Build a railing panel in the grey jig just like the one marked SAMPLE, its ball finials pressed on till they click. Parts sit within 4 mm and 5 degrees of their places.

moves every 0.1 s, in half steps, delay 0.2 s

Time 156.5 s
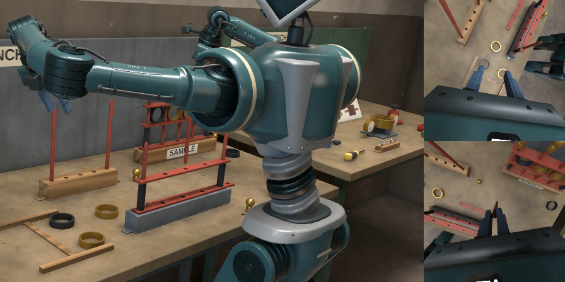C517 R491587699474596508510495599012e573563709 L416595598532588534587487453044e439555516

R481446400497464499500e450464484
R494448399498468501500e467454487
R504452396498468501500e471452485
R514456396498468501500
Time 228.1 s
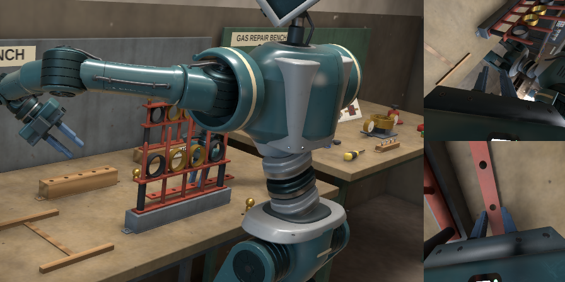C517 R503664680484597483428500570030e583592704 L431616585578562509562422508026e434557527

R441410470
R444408467
R451406462
R456404459
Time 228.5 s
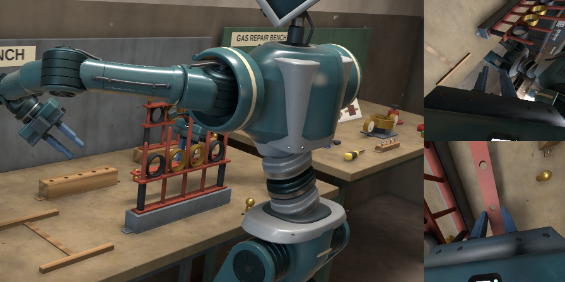C517 R490645675484597483429500570030e570586704 L431616585578562509562422508026e434557527

R466404456498498501500
R475404452
R484404448
R494404445500498500500
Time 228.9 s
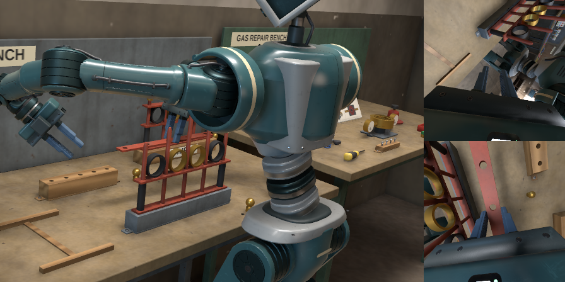C517 R482625666484597483428501570030e559578703 L431616585578562509562422508026e434557527

R505406442
R517408439499498503500
R531416434499496503500
R542424435
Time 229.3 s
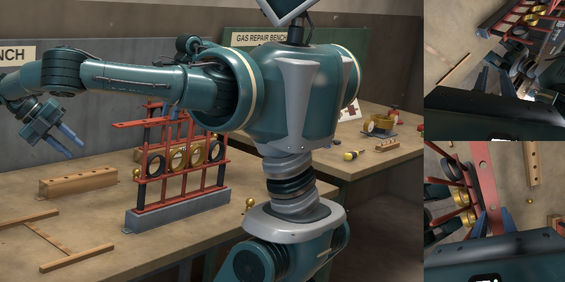C517 R481605654484597483428500569030e551569701 L431616585578562509562422508026e434557527

R557438435
R571454435
R584480440499498498500
R589502449
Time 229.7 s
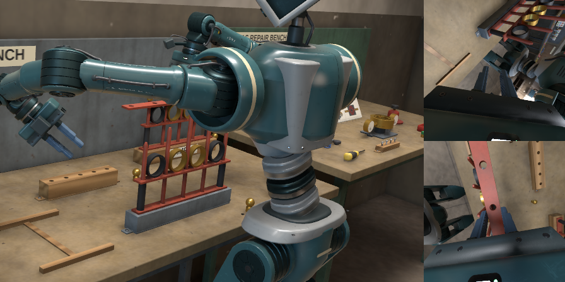C517 R491590640483597482427500568030e548562700 L431616585578562509562422508026e434557527

R579524462498498501500
R564534476
R540526487
R517510494499500498500
